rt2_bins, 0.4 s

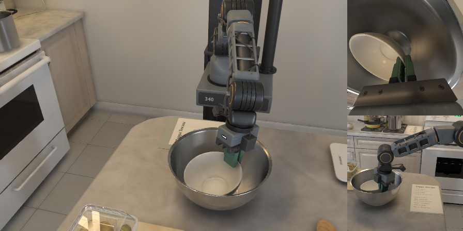R 653 93 92, 9 -9 -99, -77 63 -13, 6. Camera 1308 131 659, -80 -24 -55, -26 96 -3

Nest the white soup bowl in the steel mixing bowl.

0 123 133 113 138 141 128 255
